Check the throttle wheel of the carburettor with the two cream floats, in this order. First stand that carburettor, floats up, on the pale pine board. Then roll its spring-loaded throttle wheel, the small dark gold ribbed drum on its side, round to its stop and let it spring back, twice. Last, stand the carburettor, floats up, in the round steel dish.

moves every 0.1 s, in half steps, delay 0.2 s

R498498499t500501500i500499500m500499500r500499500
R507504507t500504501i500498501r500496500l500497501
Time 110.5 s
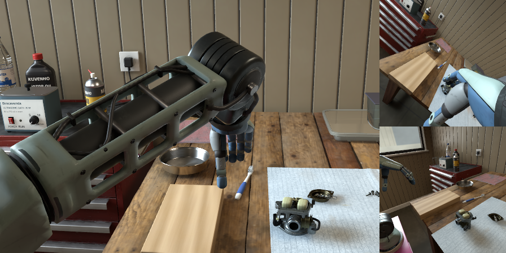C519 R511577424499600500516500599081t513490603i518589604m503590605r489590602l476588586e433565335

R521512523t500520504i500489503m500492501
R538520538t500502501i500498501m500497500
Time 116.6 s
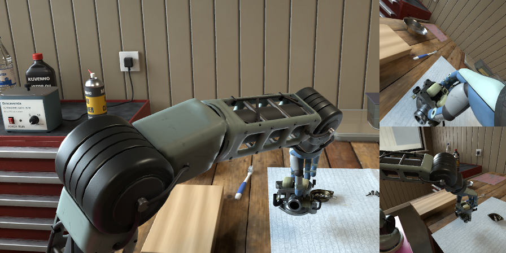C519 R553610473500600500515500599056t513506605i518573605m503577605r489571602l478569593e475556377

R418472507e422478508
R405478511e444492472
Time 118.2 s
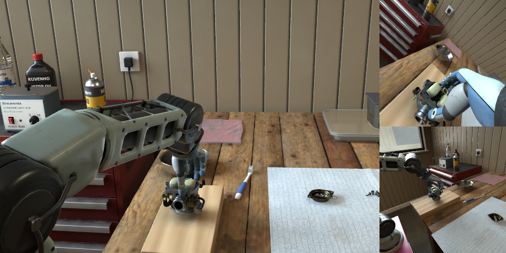C519 R492612479500600500515500599056t512506605i518573605m503577605r490571602l477571591e445554359

R498498499
hold
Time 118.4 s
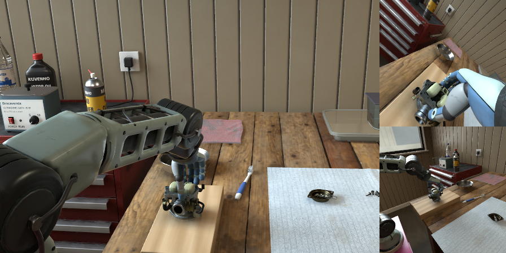C519 R492614479500600499515501599056t512506605i518573605m503577605r490571602l477571591e445554359

hold
Rt501525496i500488499m501491499r500496500
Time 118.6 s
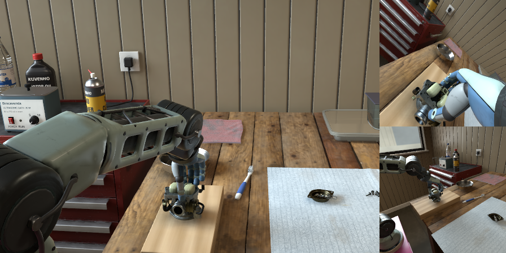C519 R492614479500600500515500599057t513506604i518573605m503577605r489571602l477571591e445554359

Rt501523497i500489499
R498498499t500521498m500492500
R500498500t500520498i499490500
Ri499491500m500493499r500497500
Rt501525497i499489500m501492499r500496500
Rt501529495i499487499m501491499
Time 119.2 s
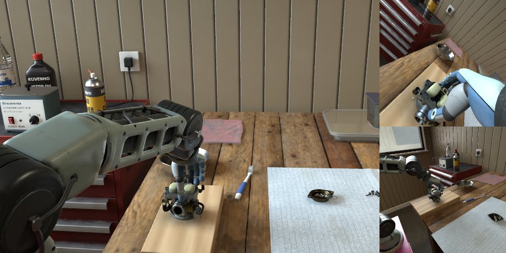C519 R492614479500600500515500599057t513505604i518573605m503577606r489571602l477571591e445554360

Ri499486499
R499500497t501529495
R498504499
R498504499
hold
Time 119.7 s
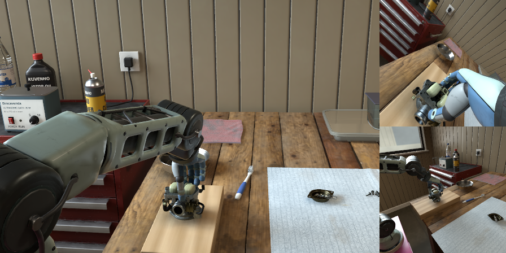C519 R492614479500600500515500599056t513506604i517573605m503577605r489571602l477571591e446554360

Rt501527496
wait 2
R498506499t500514499i500494500m500495500r500498500
Rt500501500i500500501m500500501r500500501
Rt500499500i500502500m500502500r500502500l500502500
Rt500498500i500503500m500503500r500503500l500503500
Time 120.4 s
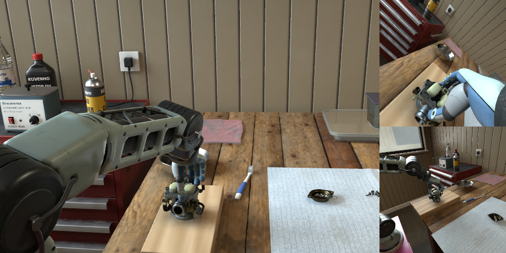C519 R492615479500600500515500599057t513505604i517573605m503577605r489571602l477571591e446554360

Rt500497500i500503500m500504500r500504499
Rt500491500i500508500m500507500r500509500l500509498
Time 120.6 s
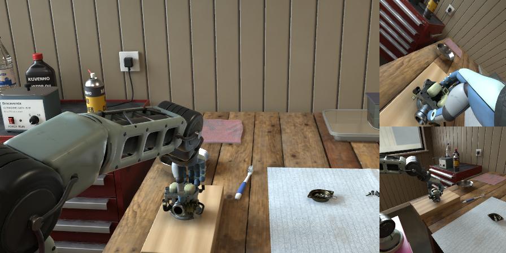C519 R492615479500600500515500599060t513504604i518574606m503578606r489572603l476572591e446554360

Rt500489500i500511499m500508500r500512500l500512496
Rt500493499i500508499m500504499r500508500
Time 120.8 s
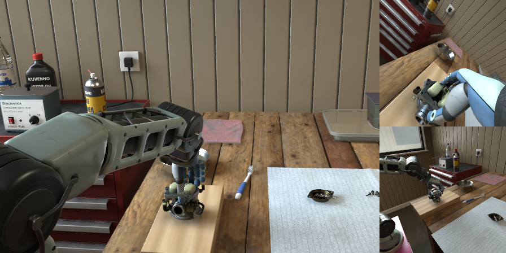C519 R492615479500600500515500599063t513502604i518576606m503580606r489574602l476574591e446554360

Rt500498500i500503500m500500499r500504500
hold
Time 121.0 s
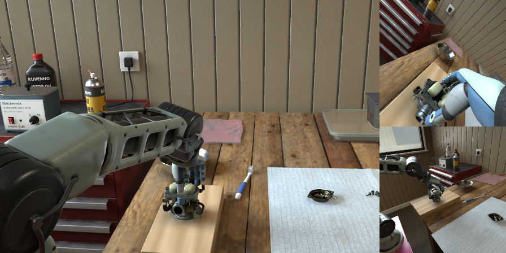C519 R492616479500600500515500599077t513495604i518583605m503586606r489582602l476582589e446554360

Ri500499500
Ri500499500
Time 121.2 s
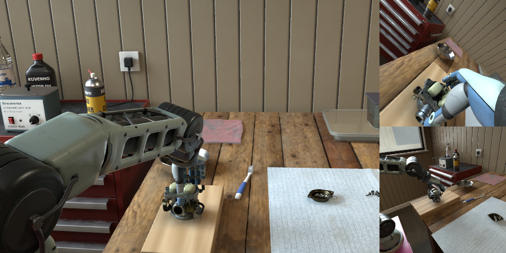C519 R492616479500600500515500599081t513493604i518587605m503586605r489585602l476585587e446554360

hold
hold
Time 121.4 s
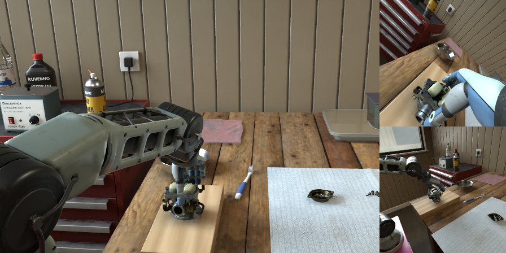C519 R492616479500600500515500599080t513493604i518586605m503586605r489586602l476585587e446554360

R510496495506506499500
R521494489511512497500
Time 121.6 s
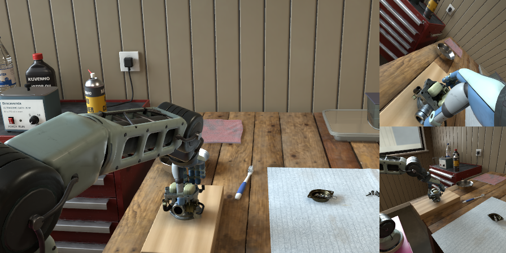C519 R492616479500600500515500599080t513493604i518586605m503586605r489586602l476585587e446554360

R519498488511512497500
R514504490509510496500
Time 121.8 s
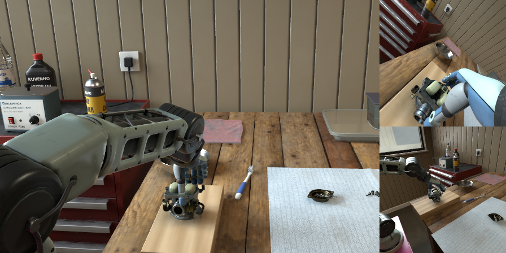C519 R494615479500600502518498598080t513493604i518586605m503586605r489586602l476585587e445554359

R506504494
R502500497503502499500
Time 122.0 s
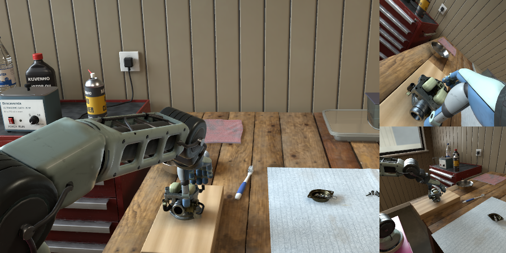C519 R496615478501600506523494597080t513493604i518586605m503586605r489586602l476585587e444555357

hold
R498498499500502500500
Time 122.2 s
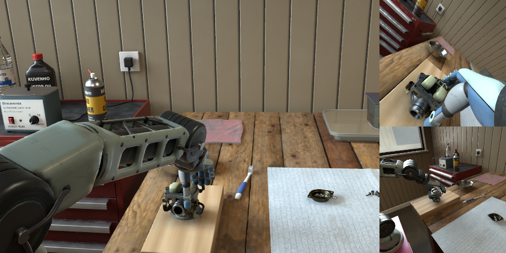C519 R496616478502600508524492597080t513493604i518586605m503586605r489586602l476585587e444555356

R498498499
hold
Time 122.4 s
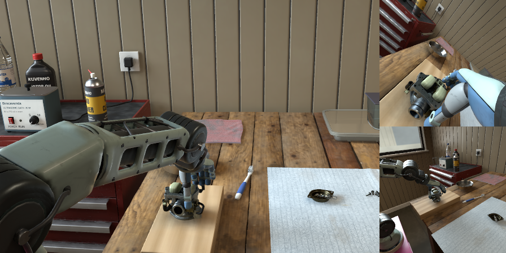C519 R497616477502600508524492597080t513493604i518586605m503586605r489586602l476585587e444555356

hold
hold
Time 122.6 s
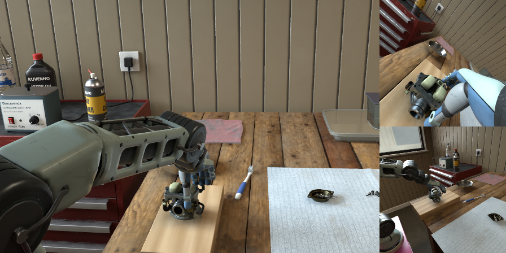C519 R497616477502600508525492596080t513493604i518586605m503586605r489586602l476585587e443555356

Rt500509500i500490500m500491500r501492500l500494503
Rt500512500i500487500m500487500r501489500l501490504
Rt500511500i500490500m500493501r500489500l501490504
Rt500499500i500501500m500499500r500495500l500496501
